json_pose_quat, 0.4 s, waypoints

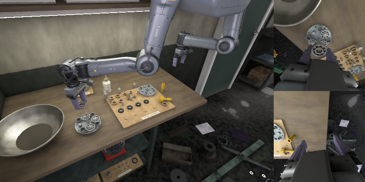R 273 -281 1001, 0 0 -100, 0 -100 0, 94. L 289 533 982, -9 -7 -99, 58 -82 1, 51. Base. Camera -345 695 1519, 60 -53 -60, -63 -77 4
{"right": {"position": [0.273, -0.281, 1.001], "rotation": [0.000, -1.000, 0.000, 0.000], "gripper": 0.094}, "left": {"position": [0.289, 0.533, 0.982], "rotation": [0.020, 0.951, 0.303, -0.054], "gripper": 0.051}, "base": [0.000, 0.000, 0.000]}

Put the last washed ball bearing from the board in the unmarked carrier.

{"right": {"position": [0.274, -0.281, 1.001]}, "left": {"position": [0.279, 0.568, 0.922], "rotation": [0.018, 0.951, 0.303, -0.053], "gripper": 0.041}}
